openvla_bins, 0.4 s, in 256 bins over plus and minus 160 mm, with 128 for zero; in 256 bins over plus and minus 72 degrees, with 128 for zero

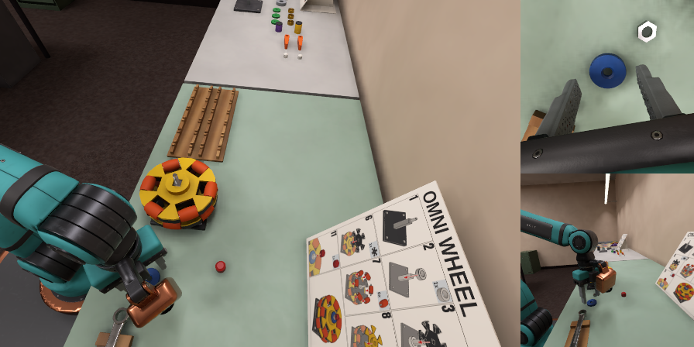R -229 200 520, -5 60 80, 77 -48 41, 60. Camera 581, 5 -60 -80

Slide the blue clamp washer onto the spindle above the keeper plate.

128 131 132 128 128 128 138
